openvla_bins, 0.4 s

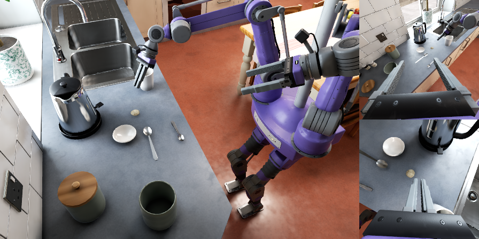R -192 -157 1137, -41 85 35, -68 -53 50, 8. L 191 -105 699, -83 16 54, 33 -64 69, 80. Camera 839, -1 -68 -73

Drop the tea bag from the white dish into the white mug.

125 179 128 126 137 140 177 128 128 128 128 128 128 255
